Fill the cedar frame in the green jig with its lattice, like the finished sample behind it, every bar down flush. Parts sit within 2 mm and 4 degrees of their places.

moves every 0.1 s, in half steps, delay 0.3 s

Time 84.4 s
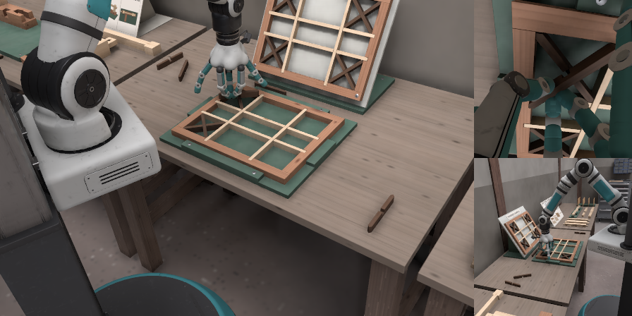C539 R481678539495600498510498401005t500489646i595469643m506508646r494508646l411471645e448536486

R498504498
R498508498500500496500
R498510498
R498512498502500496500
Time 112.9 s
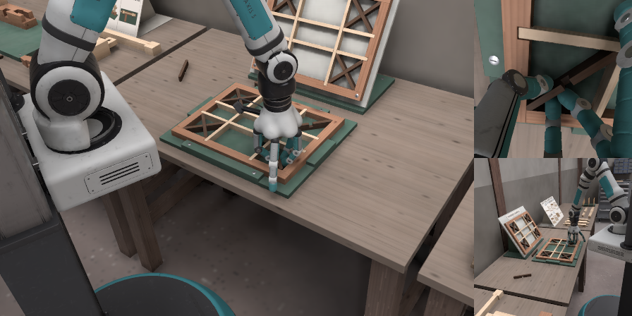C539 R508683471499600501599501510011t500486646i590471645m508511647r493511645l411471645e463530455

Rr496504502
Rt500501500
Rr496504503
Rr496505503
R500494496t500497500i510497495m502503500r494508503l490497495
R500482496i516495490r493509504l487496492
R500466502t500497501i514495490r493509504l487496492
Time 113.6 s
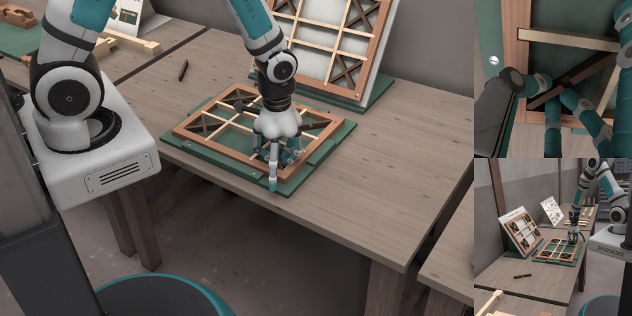C539 R508683471499600501599500510015t500485646i590471645m509513647r491512645l411471645e463530455

R501450514498500498500i510497492l488496491
R504448540494502496500t500499500i510497492r501499499l491497494
R508456572488502495500r504495498l493498495
R512472597484504495500l495498496
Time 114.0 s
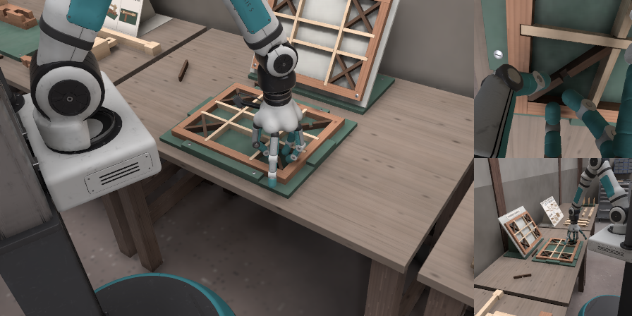C539 R509678472500600501599500510026t500481647i604466637m511515647r485520648l398467637e460528454

R512488607482504493500i501499498
R514496609479504491500
R514498607477504489500i501499499
R514498607477506489500i502500498
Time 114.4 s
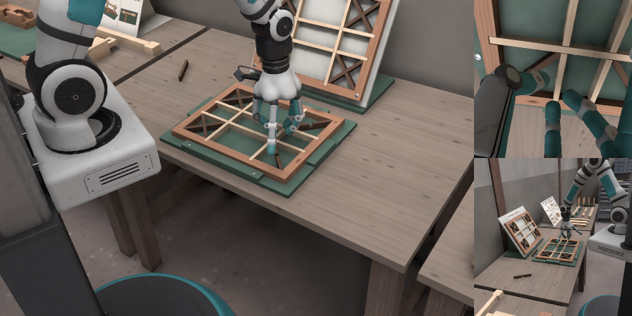C539 R511670488503599491600497508023t500481646i612464630m511515647r488517647l389464631e455527460

R514500607479504491500i504499496
R514500601486504493500i502500498
R511498587490502495500
R508498568
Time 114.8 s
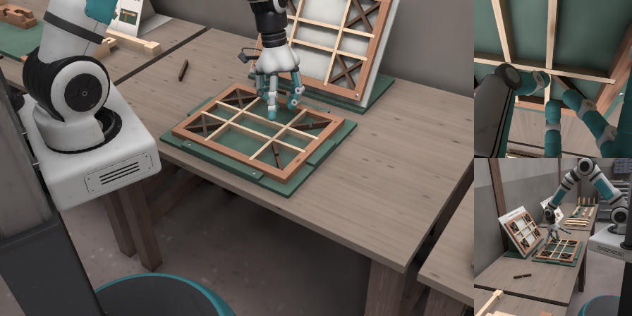C539 R514670511510596473599491506023t500481646i611464631m511515647r488516647l388463630e457535476

R507498544498500498500
R503498524
hold
hold
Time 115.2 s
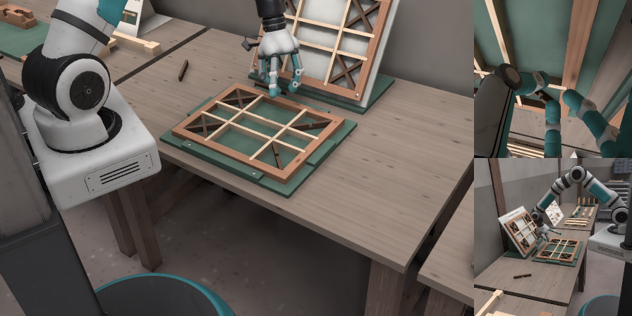C539 R517670529512593466599489505023t500481646i613464629m511515647r488516647l388463630e459545489

hold
R500508496
R502520496
R502528496
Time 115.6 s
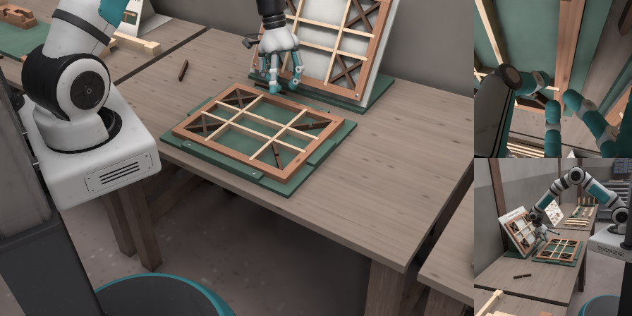C539 R517670531513593466599488505023t500481646i613464629m511515647r488516647l388463630e459547491

R500528496
R498522496
R498516498
R496506500
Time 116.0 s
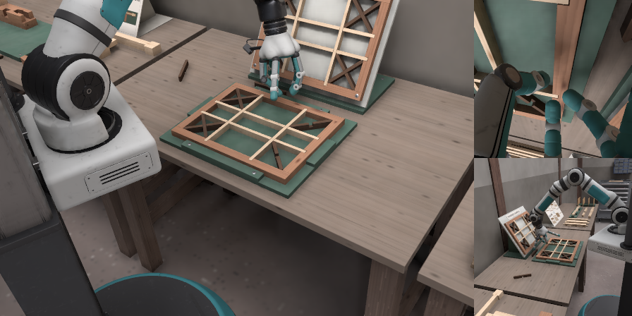C539 R517674530512593466599489505023t500481646i613464629m511515647r488516647l388463630e460549492

R490502505
R481500511
R471500518
R461500524498500500500i499499501
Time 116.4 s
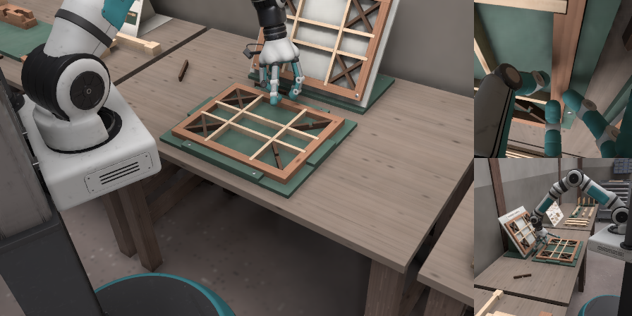C539 R517677531512594467599489505023t500481646i613464629m511515647r488516647l388463630e461550493

R454500531
R450500537
R446500539i500499500
R444500537i501499499
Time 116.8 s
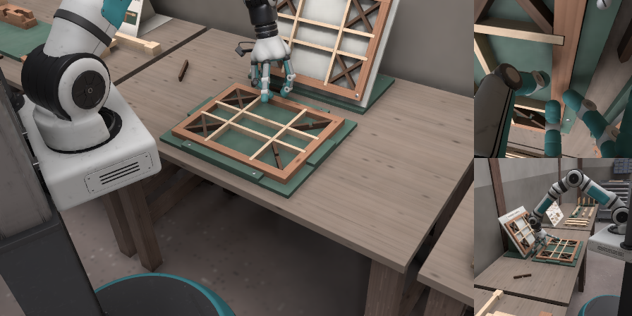C539 R509677537512594467599489505023t500481646i614463628m511515647r488516647l388463630e457550496

R444500537
R448500535
R452498533i498500502
R460496528
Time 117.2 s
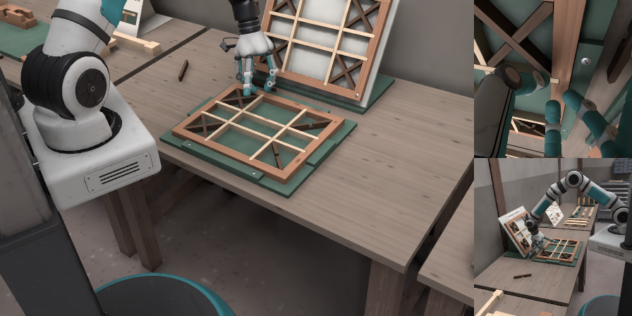C539 R500677544512594467599489505023t500481646i614463628m511515647r488516647l388463630e453551499

R467498522i499501501
R479498513
R486498509
hold
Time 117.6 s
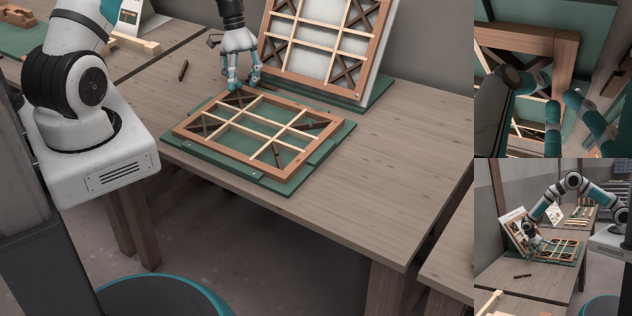C539 R490677551513593466599489505023t500481646i613463629m511515647r488516647l388463630e448552503

Ri503499497
hold
hold
R494486502502500500500i502499498
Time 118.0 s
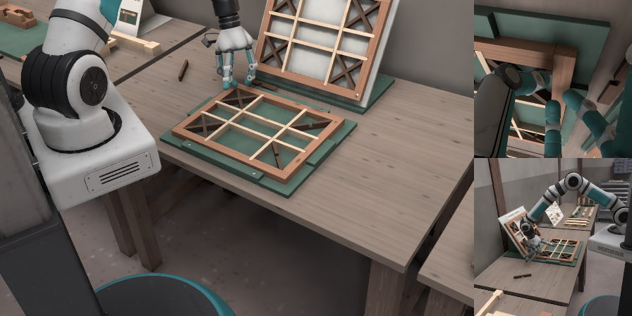C539 R488678553512593466599489505023t500481646i611464631m511515647r488516647l388463630e447553504

R484476509504502502500
R463474524506502504500
R442478539508504504500
R425484554514508505500
R414490563520510507500
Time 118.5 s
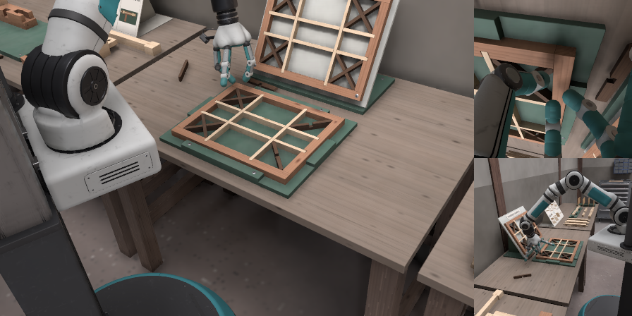C539 R486675555511594468599489504023t500481646i613463629m511515647r488516647l388463630e446551503

R412496565524512507500
R410498563527512508500
R410498563527512508500
R412500563524510507500
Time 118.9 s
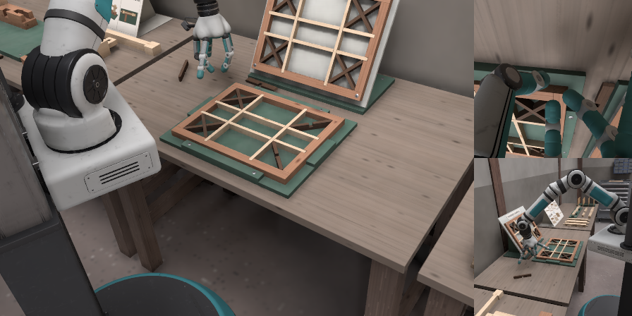C539 R469672568506597478600493497023t500481646i613463629m511515647r488516647l388463630e440549504

R419506559518508503500
R431512550512506503500
R454518533508504502500
R475518516
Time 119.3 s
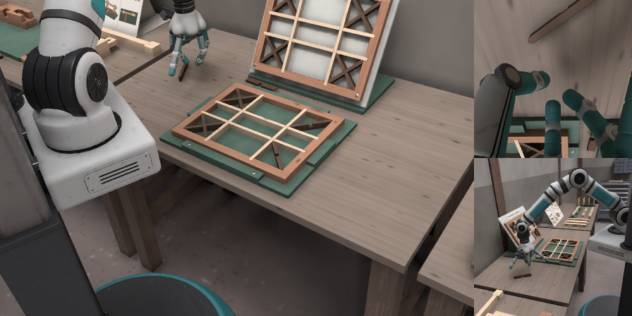C539 R450673582501600495599498489023t500481646i613463629m511515647r488516647l388463630e432548505

R490510505
R498502500502500502500
hold
hold
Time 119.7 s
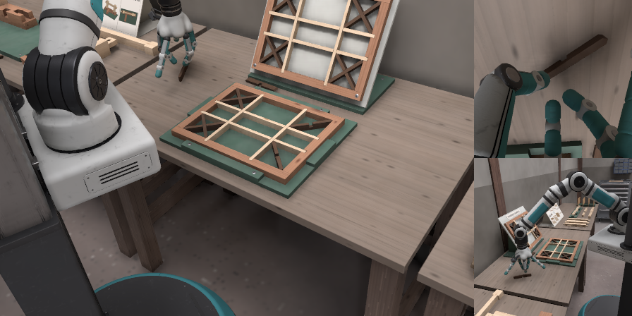C539 R441677589501600499599499486023t500481646i613463629m511515647r488516647l388463630e428552509

R498514496
R498528496
R500534496
R500530498
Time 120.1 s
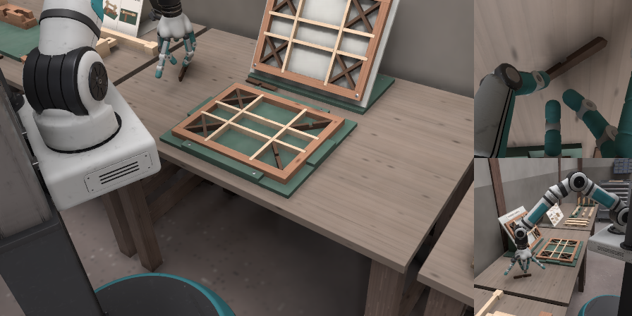C539 R442677589500600500599500486023t500481646i613463629m511515647r488516647l388463630e428552509

R500524498
R500514498
hold
hold
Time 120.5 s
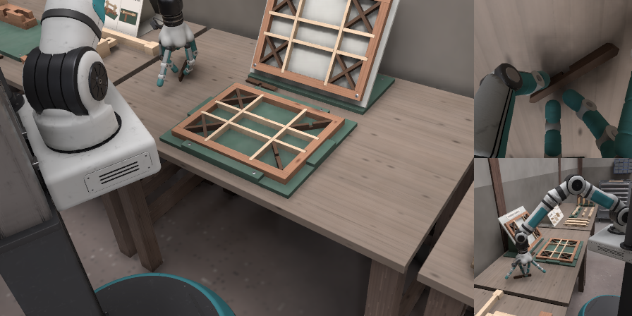C539 R441685589500600500599500486023t500481646i613463629m511515647r488516647l388463630e429556512

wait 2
Rt500501500m499498500r501499500
Rt500504500m497496500r503496500
Rm497496500
Rt500504501m497495500r503496500
Rt500504501m496495500r503496500
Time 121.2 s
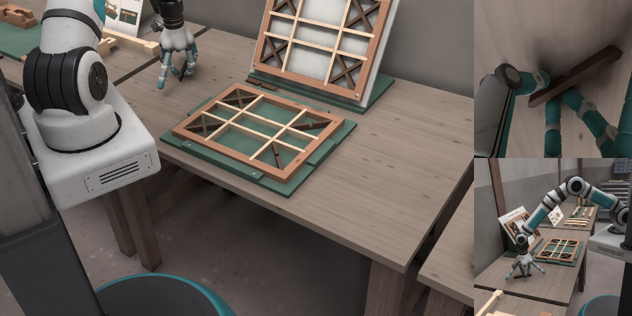C539 R442686589500600500599500486022t500481646i613463629m511515647r489516647l388463630e429556512

Rt500505500m496495500r503496500
Rt500506499m496495499r503495499
Rt500501499m499499499r504495499
Rt500505497i499500501m496495496r503496497
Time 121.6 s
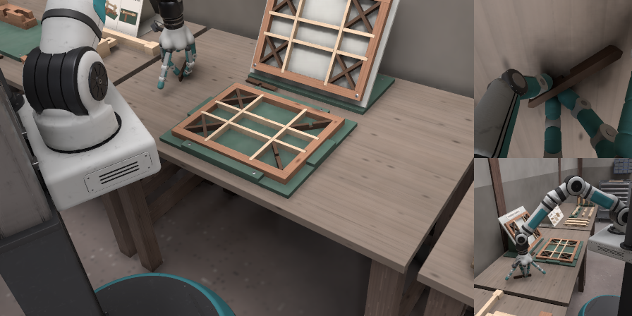C539 R442686589500600500599500486011t500486647i613463629m508510647r492511647l388463630e429556512

Rt500514492i497501503m492489492r507491493l502501502
Rt500522486i494502505m488483487r511486488l505502505
Rt500523485i493503507m487482486r512485488l507503506
R498496498i494502505l507502506
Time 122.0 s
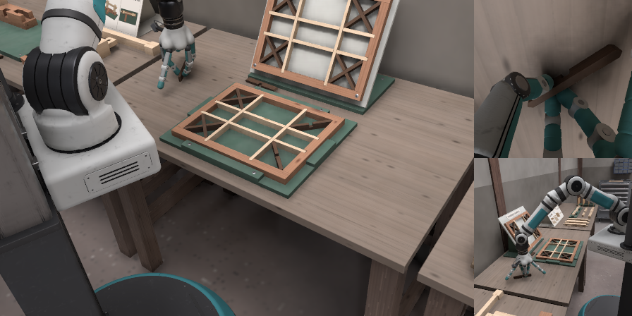C539 R442686589500600500599500486008t500487648i613463629m507509648r493509648l388463630e429556512

R498486498i494502505l506502505
R500472496500498500500t500521486i494502505l506502505
R502456494500496500500i494502504
R507448486500494500500
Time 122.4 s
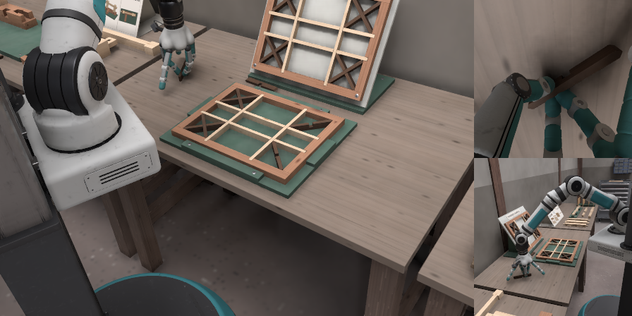C539 R441685589500600500599500486005t500489647i605466636m506508647r494509647l395466636e428556512

R526450458500486500500
R544458431500478500500i496501502r511485488
R555474413498472500500i495502503m488482486
R558488404498468500500
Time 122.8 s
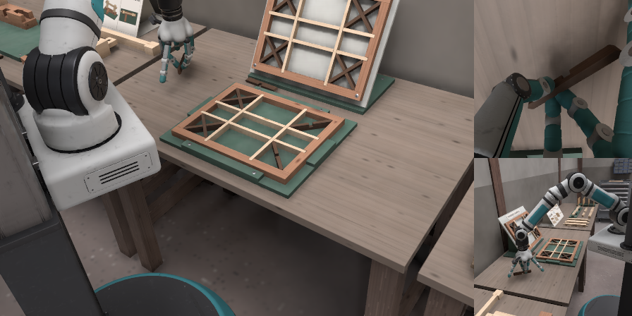C539 R442678588500600500599500489005t500489647i599468640m506508647r494509647l400467640e428551509

R560496404498462498500i496501502m488481486
R562496402498456498500
R562498402498450500500
R560498402498446500500i497501501
